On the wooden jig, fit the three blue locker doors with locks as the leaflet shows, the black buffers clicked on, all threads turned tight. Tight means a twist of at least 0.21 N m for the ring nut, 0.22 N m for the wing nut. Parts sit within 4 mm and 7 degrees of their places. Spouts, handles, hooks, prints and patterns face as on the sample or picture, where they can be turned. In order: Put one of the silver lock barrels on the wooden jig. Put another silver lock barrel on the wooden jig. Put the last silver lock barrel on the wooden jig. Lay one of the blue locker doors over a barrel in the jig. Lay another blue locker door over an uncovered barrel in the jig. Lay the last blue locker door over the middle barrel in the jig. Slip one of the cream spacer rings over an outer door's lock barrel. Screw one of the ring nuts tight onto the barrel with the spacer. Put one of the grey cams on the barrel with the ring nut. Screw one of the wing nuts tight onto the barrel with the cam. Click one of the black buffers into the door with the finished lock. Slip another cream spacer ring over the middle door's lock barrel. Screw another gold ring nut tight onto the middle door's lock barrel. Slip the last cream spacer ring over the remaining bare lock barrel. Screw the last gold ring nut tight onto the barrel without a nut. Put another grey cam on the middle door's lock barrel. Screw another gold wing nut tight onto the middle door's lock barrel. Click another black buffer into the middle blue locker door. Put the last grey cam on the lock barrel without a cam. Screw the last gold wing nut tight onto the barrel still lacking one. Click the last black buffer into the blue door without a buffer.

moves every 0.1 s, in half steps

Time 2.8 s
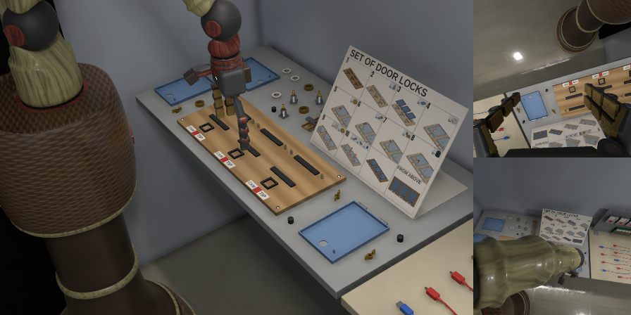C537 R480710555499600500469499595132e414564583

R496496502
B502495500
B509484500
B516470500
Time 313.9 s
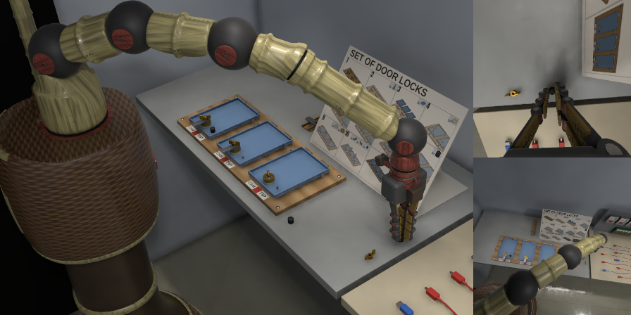C537 R571775532500600500587500550013e482655558

hold
R496482500
R496464502
R490434507
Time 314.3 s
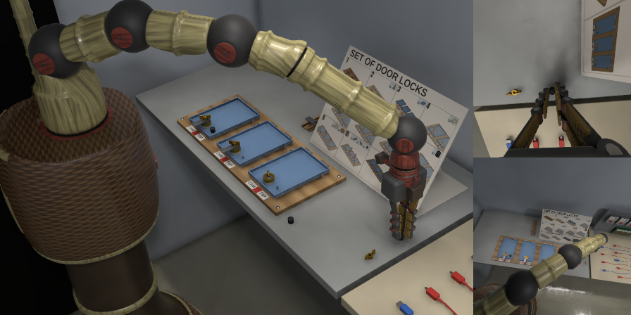C537 R571773532500600500587500550012e482652559

R481414515
R462410533
R442422552500502502500
R425448568
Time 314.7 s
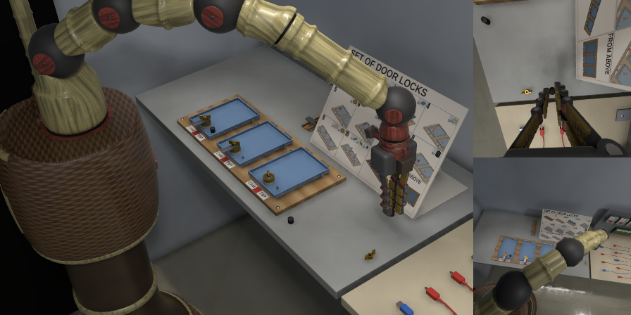C537 R564756538500600500587500549012e477631562

R417472574500502502500
R413490576500504502500
R413496578
R413496578502504502500
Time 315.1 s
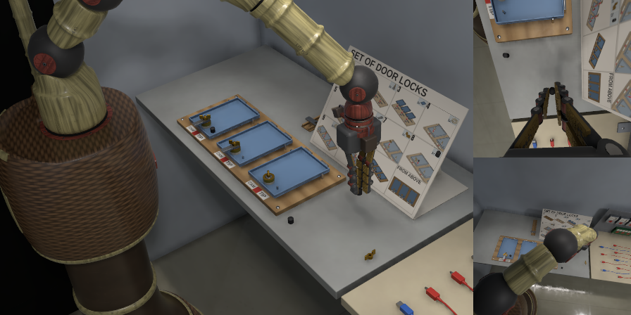C537 R547753553500600499588500547012e468614571

R411496579502504502500
R411496577502504502500
R411498579500504502500
R413496578500504502500
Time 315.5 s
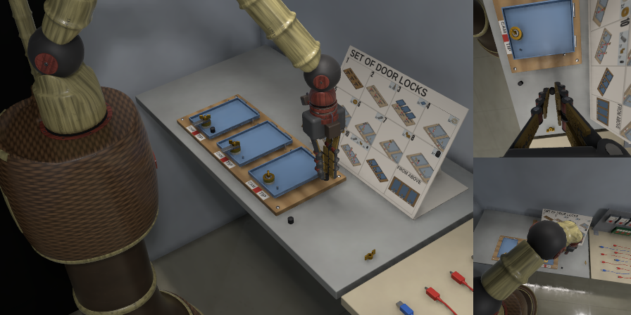C537 R529753570500600500589500545012e460604579

R413496578500504502500
R413496576502504500500
R411498577502504500500
R413496576502504502500
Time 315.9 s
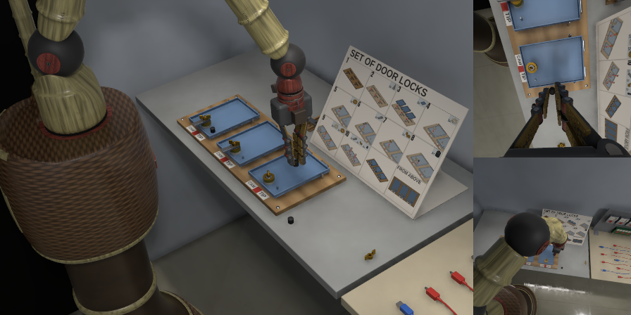C537 R511753586500600500591500542012e452596588

R413496578500504502500
R413498578500504502500
R413500578502504500500
R413506576
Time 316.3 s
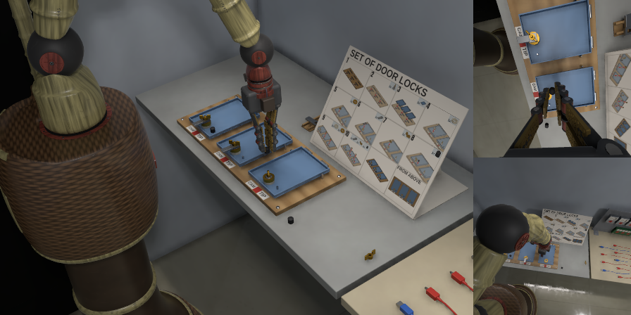C537 R493753602500600499592500540012e444591597

R417516572502502502500
R430538559502502502500
R451554546
R472554524
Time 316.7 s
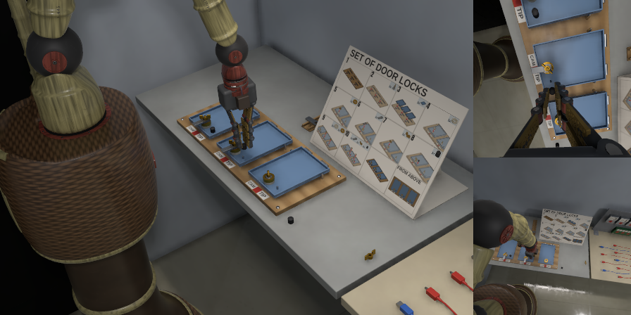C537 R478760615500600499592500538012e442593606

R489538509
R496518498
hold
R498496498
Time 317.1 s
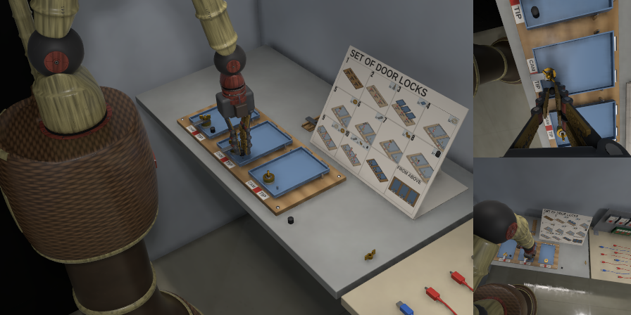C537 R477766616500600500592500538012e445597608

hold
hold
hold
R502498498
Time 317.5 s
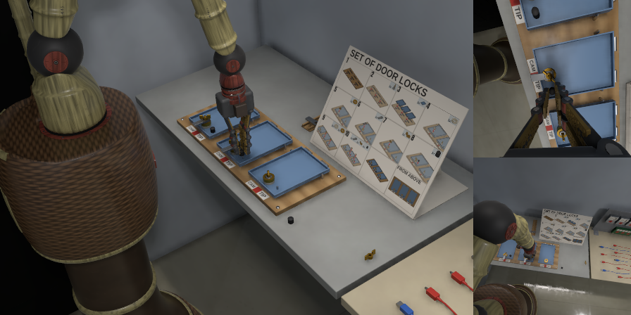C537 R477766616500600500592500538012e445597608

R502498496
R502498496
hold
hold
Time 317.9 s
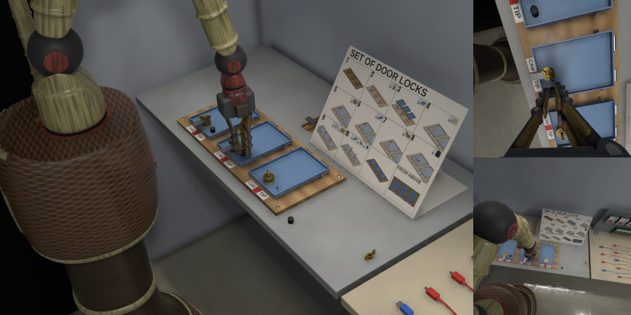C537 R478766616500600500592500538012e445597607

hold
R498500498
R498502498500502500500
R498502498
R498502498
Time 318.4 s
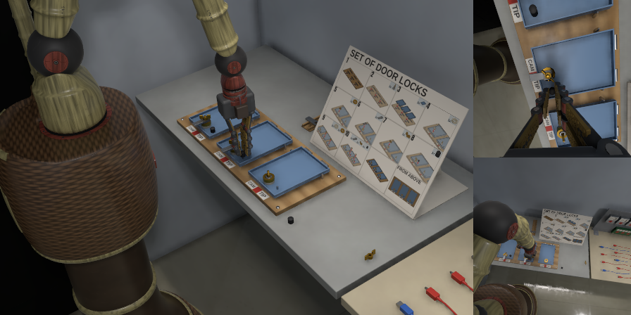C537 R478767616500600500593500537012e446598608

R498504498
R498504498
hold
hold
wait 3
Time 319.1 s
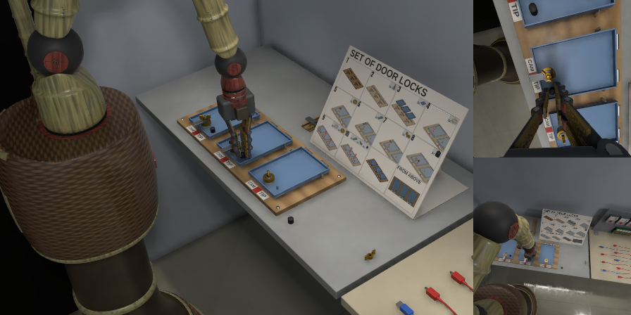C537 R477768616500600500593500538012e446599608

R498498498
hold
hold
R498496498
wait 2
R498500498
R498504498
R498504498
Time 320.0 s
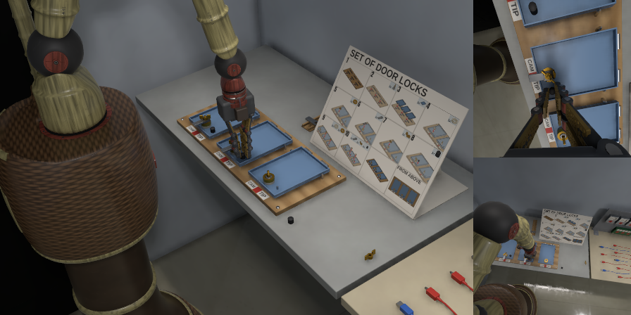C537 R477769616500600500593500538012e447599608

R498502498
R498500498
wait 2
R498502500
R498506500
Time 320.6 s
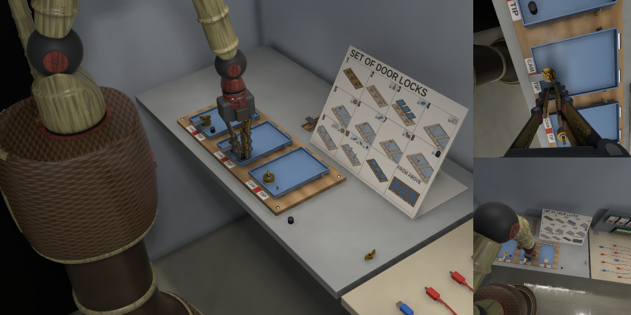C537 R477769616500600500593500538012e447600608

R498510500
R498512500
R498512500
hold
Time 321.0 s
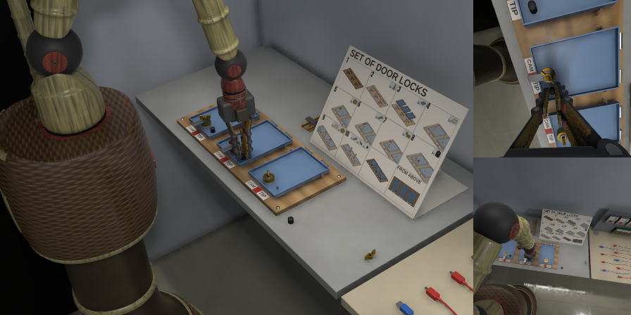C537 R477769616500600500593500538012e447600608

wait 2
R496508500
R496502500
R496500498
R496496498
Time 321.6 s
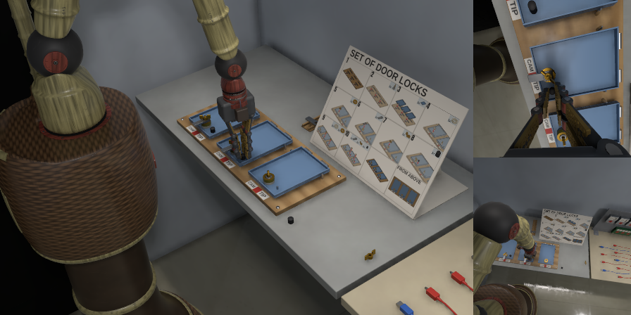C537 R477769616500600500593500538012e447600608

R496494498500500500500
R496492498
hold
R498492498
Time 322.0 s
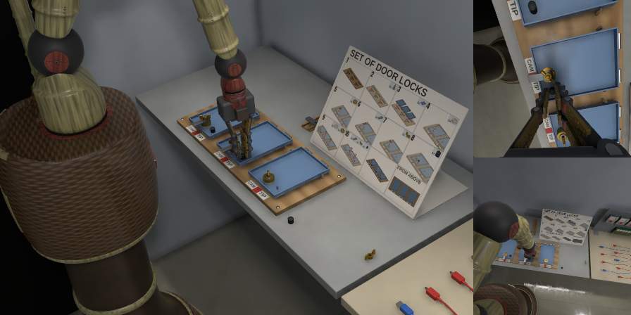C537 R477769616500600500593500538012e447599608

hold
hold
R498498498
R498502498500500500510
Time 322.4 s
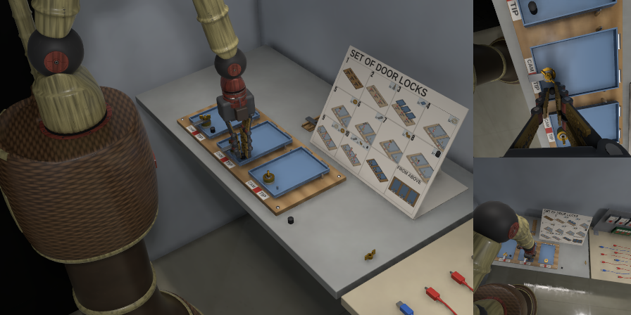C537 R477769616500600500593500538012e447599608

hold
hold
hold
hold
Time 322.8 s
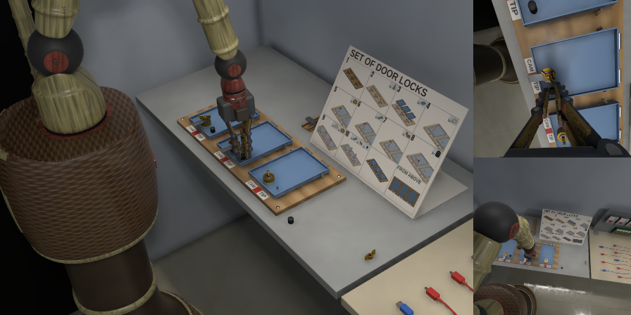C537 R477769616500600500593500538012e447600608

hold
hold
hold
hold
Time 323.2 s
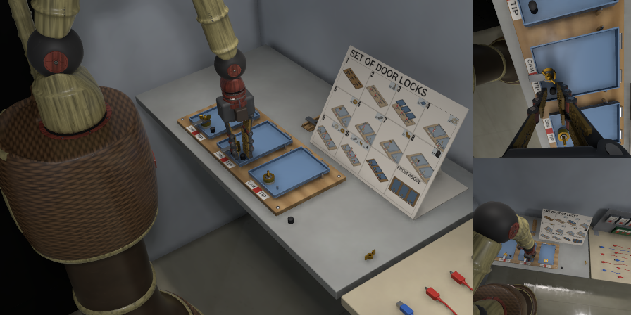C537 R477769616500600499593500538022e447600608

hold
hold
R498484498
R500468500502498500536
R508442505
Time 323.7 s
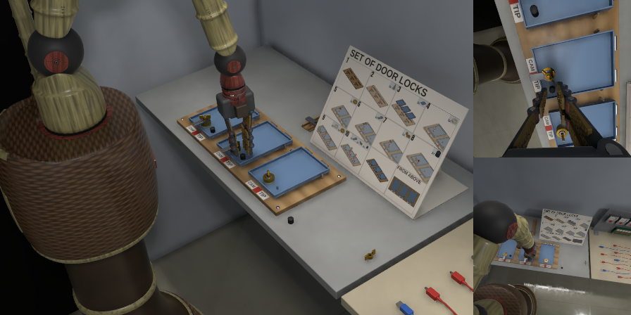C537 R478765616500600500592500538022e445598608

R519426515500494502500
R547434537500474500500
R570460557500450500500
R587482568500426502500
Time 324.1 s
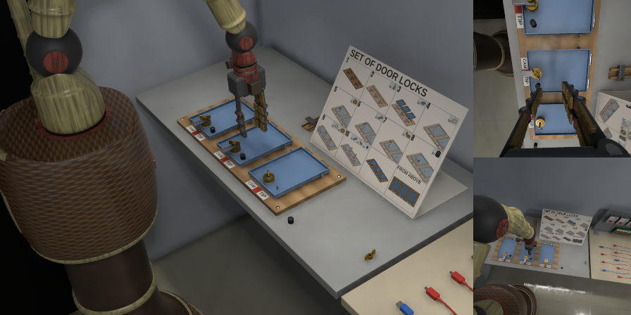C537 R489754625500600500580500560050e442592610

R591492570500410502500
R589494570500404500500
R587494568502402498500
R585494568502402498500
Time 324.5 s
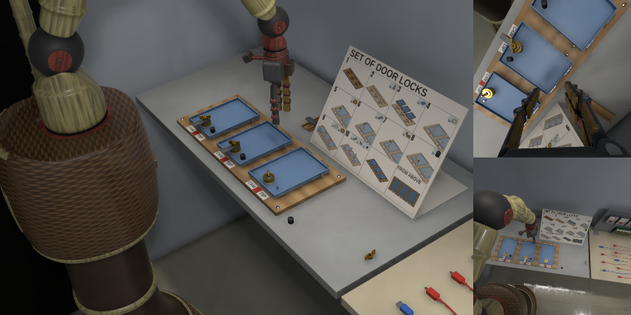C537 R508754640499600499522501597058e450598617

R585500566502402498500
R587510566502404498500
R583526562502408498500
R566548549502424498500
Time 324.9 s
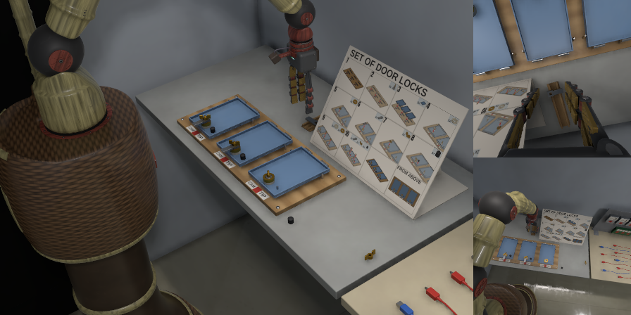C537 R526758654499600499456500590058e459610625

R545562535502446498500
R519556517502470498500
R506536504502488498500
R498514496
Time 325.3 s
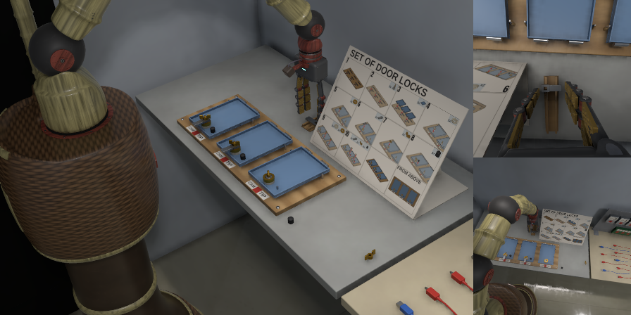C537 R530769658498600499440500580058e465621629

R498502496
hold
hold
R500506498
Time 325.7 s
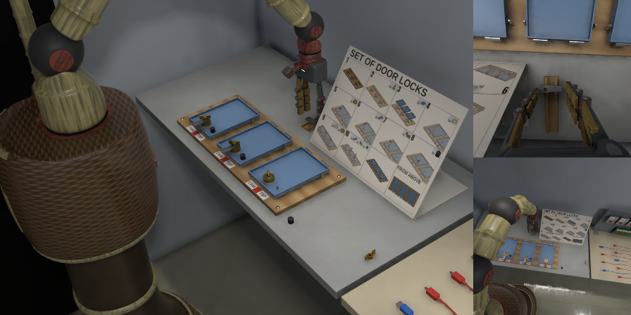C537 R530769658499600500440500580058e465622629

R500514496500502498500
R500518496
R498514498
R498510498
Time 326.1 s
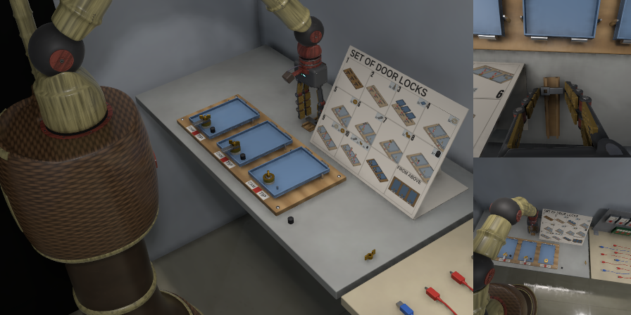C537 R530773658500600500440500580058e466625629

R498506498
hold
hold
R498496496500500500460
R498496496500500500460
